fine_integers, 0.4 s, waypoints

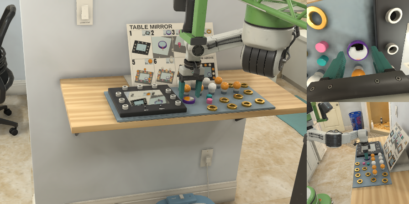R 779 33 43, 0 0 -100, 0 100 0, 62. Base. Camera -710 668 730, 87 -28 -41, -28 -96 5
77866,3292,4261,-4,31415,5,6200,0,0,0

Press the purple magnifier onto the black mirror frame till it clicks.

77804,3337,2642,-1,31415,4,2200,6,6,0
